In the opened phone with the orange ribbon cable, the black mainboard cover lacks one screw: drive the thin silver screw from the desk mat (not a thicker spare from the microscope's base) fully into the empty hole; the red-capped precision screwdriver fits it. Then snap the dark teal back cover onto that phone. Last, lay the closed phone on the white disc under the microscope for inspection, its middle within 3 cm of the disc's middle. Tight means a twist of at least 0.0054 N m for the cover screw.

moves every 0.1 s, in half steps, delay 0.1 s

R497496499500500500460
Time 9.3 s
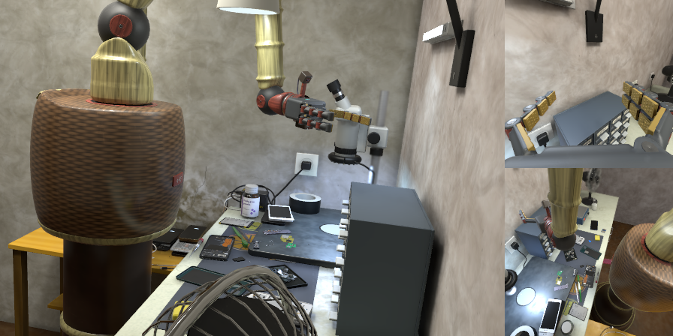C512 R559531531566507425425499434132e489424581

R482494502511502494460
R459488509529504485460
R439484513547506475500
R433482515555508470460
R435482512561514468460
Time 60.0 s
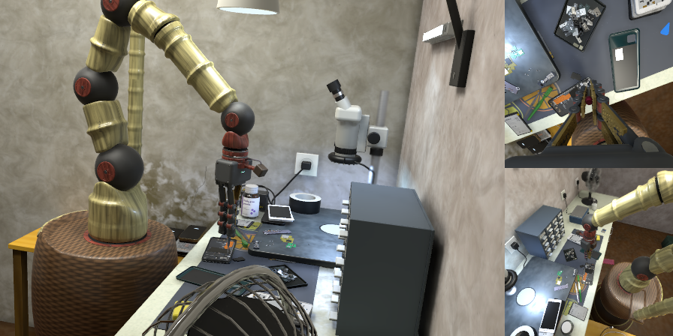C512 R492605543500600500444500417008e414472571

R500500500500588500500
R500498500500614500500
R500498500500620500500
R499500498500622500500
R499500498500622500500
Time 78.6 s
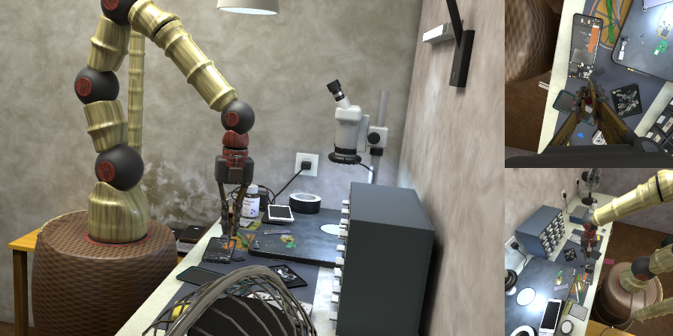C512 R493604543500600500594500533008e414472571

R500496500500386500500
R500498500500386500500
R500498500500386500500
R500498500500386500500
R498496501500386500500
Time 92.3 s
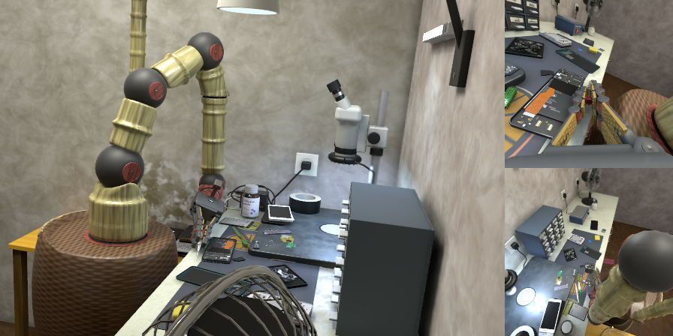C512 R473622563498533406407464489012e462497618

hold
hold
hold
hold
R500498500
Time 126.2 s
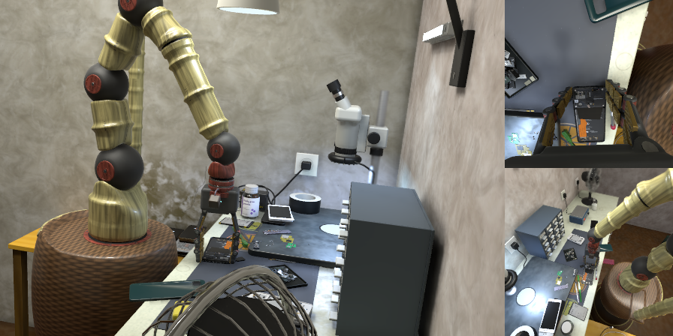C512 R485624544500600500400500508072e426472566

R490494461
R489496438
R491496425
R493494418
R494496420
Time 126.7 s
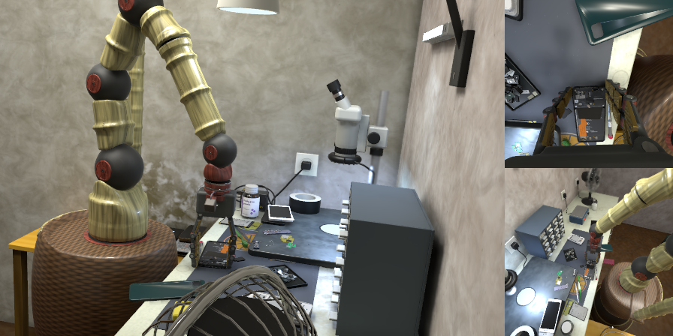C512 R483623531500600501400500507072e428472562

R492498435
R494500456
R497498478
hold
hold
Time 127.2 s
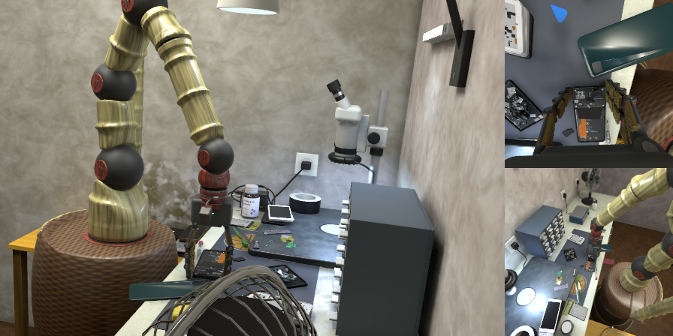C512 R482624519500600500400500507072e431473558

hold
hold
R498498501500500500516
hold
hold
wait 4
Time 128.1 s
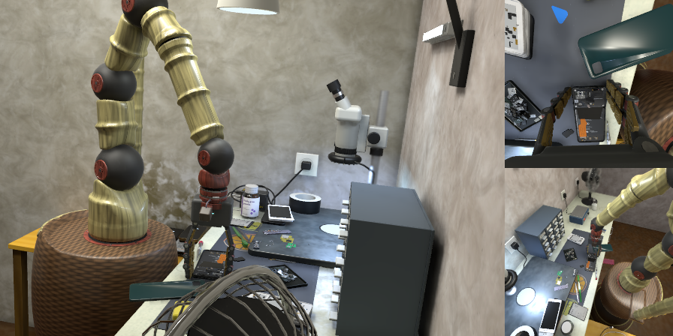C512 R482624519500600500400500507083e431473558

hold
R500498500
hold
hold
hold
R497480499
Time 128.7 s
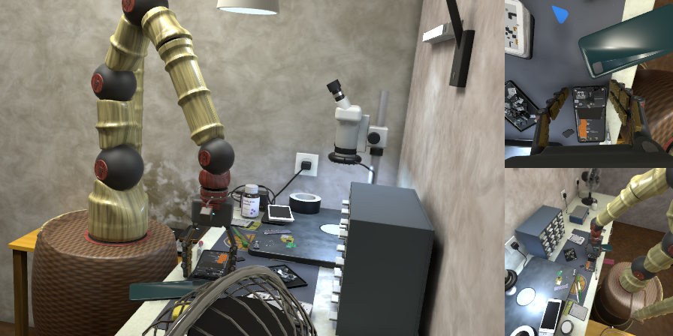C512 R483624519500600500400500507088e431473558

R497464499500502500506
R497464499500518500500
R493480498500536500500
R488492489500558500500
R479494479500574500500
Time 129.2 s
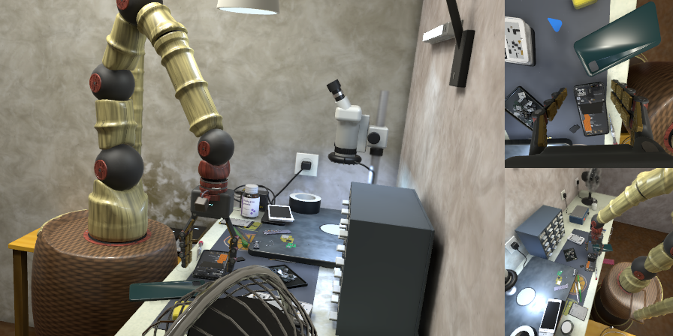C512 R482618518500600500404500529094e427472561

R468496470500586500500
R458496461500590500500
R449498451500590500500
R442498443499586503500
R433498435499576503500
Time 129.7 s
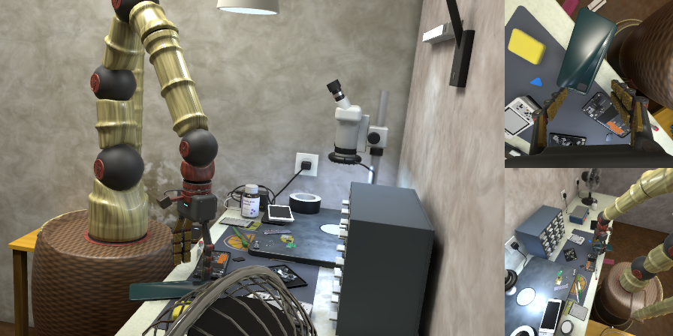C512 R471618508501600501451500587094e424472560

R433498435499562503500
R453498456498536501500
R479498481499514503500
hold
hold
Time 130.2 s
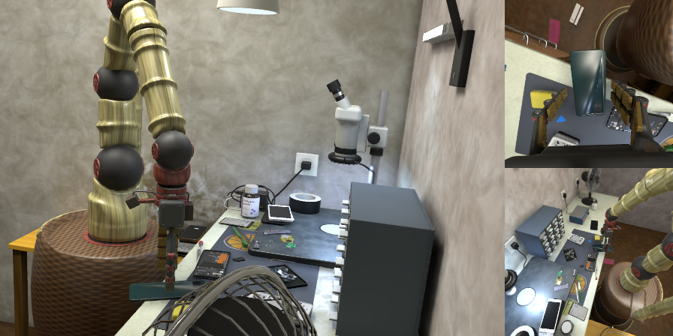C512 R462618499500600501479499598094e424472557

hold
hold
hold
R499496503
hold
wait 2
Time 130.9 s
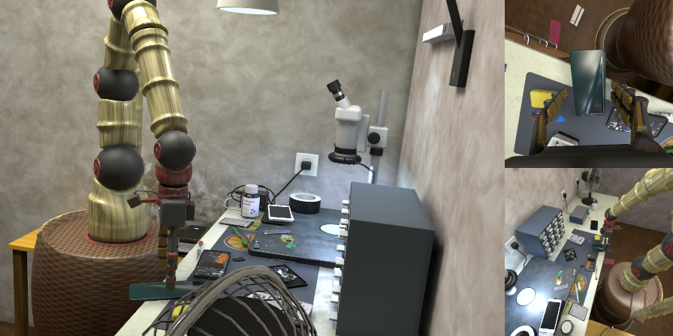C512 R462618499500600500478500598094e424472557

R498512501500500494500
R496526501501500491500
R494532502502500493500
R496528501
R499516503
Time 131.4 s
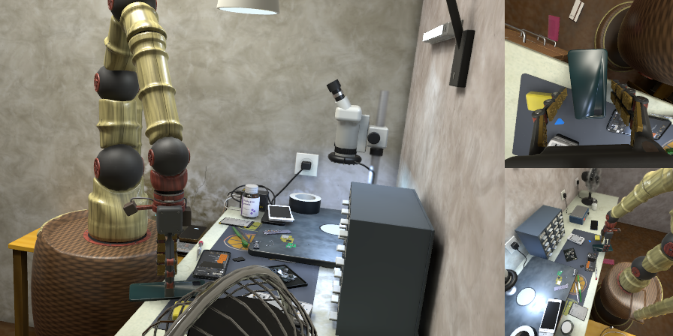C512 R462623499504600501478500598094e425473553

hold
hold
hold
hold
R500500500
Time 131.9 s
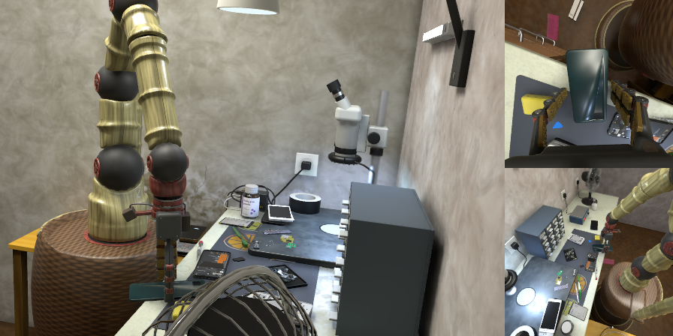C512 R462625499504600501478500598094e426473553

R500504500
R498506501
R498498501
hold
hold
